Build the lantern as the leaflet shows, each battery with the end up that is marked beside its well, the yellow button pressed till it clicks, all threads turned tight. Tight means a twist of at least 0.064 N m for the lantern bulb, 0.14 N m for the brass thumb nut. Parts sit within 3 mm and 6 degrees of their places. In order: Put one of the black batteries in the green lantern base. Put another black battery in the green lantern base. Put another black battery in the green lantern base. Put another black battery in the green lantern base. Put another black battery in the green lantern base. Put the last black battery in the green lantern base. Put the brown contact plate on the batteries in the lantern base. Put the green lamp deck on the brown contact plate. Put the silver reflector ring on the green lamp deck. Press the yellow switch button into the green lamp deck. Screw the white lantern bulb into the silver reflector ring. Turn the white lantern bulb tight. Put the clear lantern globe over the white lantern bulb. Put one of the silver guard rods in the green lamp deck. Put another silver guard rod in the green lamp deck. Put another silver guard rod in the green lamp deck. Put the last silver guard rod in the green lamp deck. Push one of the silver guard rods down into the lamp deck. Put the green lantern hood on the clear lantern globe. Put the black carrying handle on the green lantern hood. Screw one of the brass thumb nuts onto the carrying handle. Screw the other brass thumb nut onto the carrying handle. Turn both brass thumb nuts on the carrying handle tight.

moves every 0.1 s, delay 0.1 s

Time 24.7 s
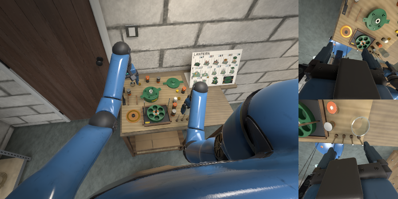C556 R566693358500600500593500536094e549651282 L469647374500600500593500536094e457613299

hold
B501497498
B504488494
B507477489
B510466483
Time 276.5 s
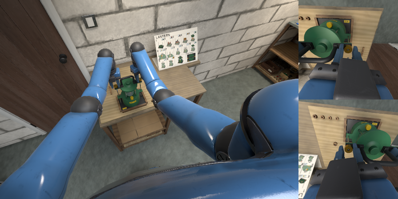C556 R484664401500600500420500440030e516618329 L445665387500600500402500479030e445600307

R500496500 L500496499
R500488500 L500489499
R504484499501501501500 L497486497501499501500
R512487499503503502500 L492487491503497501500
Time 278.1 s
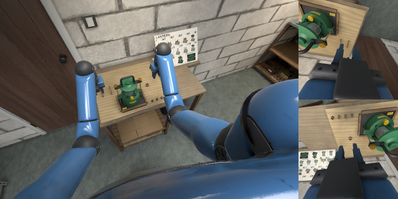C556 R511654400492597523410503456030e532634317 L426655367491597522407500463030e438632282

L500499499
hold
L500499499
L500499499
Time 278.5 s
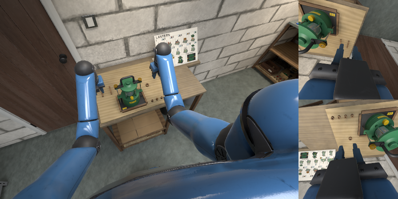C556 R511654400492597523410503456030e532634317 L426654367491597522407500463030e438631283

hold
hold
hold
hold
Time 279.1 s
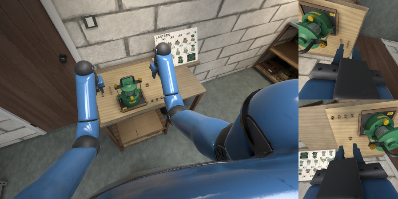C556 R511654400492597523410503456030e532634317 L426654367491597522407500463030e438632282

done
